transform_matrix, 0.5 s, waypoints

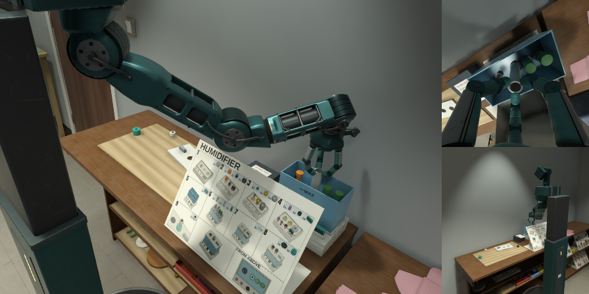R 542 -336 212, 2 0 -100, -87 -50 -2, 20, tips 0 -18 151, 16 9 152, -16 9 152. Base. Camera -241 -630 752, 64 56 -52, 68 -73 5
matrix: 0.497 -0.868 0.022 0.542 -0.868 -0.497 0.000 -0.336 0.011 -0.019 -1.000 0.212; gripper: 0.020; thumb: 0.000 -0.018 0.151; index: 0.016 0.009 0.152; middle: -0.016 0.009 0.152
base: 0.000 0.000 0.000

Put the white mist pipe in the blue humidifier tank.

matrix: 0.496 -0.868 0.025 0.544 -0.868 -0.496 0.001 -0.337 0.012 -0.022 -1.000 0.211; gripper: 0.006; thumb: 0.000 -0.004 0.144; index: -0.001 -0.002 0.143; middle: 0.000 -0.003 0.142
